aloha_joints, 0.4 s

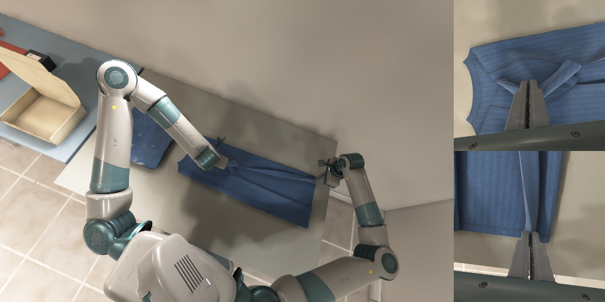R joints 81 54 -75 89 -96 97 -59, 647 -404 46, 0 0 -100, 100 6 0, 4. L joints 122 24 -117 136 -102 70 -64, 496 93 116, 40 3 -92, 6 -100 0, 3. Torso joints 574. Base. Camera 155 -26 983, 42 9 -90, 42 -90 10
[2.127, 0.417, -2.037, 2.379, -1.772, 1.219, -1.116, 0.02, 1.406, 0.935, -1.317, 1.553, -1.676, 1.684, -1.036, 0.03, 0.574, 0.000, 0.000, 0.000]

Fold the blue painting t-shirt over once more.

[2.112, 0.408, -2.041, 2.395, -1.795, 1.225, -1.086, 0.00, 1.402, 0.938, -1.317, 1.558, -1.677, 1.681, -1.034, 0.01, 0.574, 0.000, 0.000, -0.001]
